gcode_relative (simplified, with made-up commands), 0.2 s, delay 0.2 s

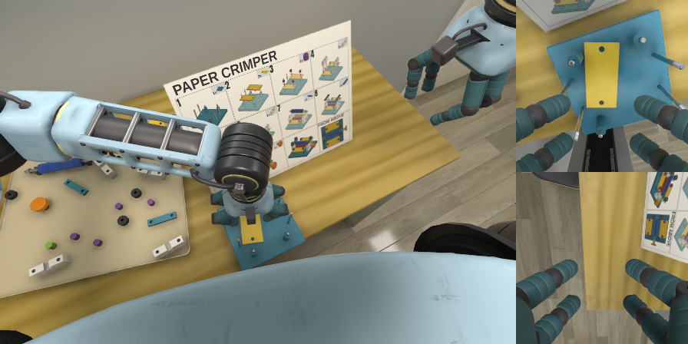R 323 -343 305, 0 0 -100, 97 24 0, 40, tips 19 -28 131, 19 28 131, -19 28 131, -19 -28 132. L 269 -33 112, 0 0 -100, -9 -100 0, 47, tips 19 32 116, 19 -31 116, -19 -32 116, -19 31 116. Base. Head -13 63. Camera 114 -16 602, 44 -10 -89, -22 -98 0

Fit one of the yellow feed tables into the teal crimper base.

T1 G91 G1 X0.0 Y0.0 Z0.0 A0.0 B0.0 C0.0 S39.6
T2 G91 G1 X0.0 Y0.2 Z-15.9 A0.1 B0.3 C0.0 S47.0
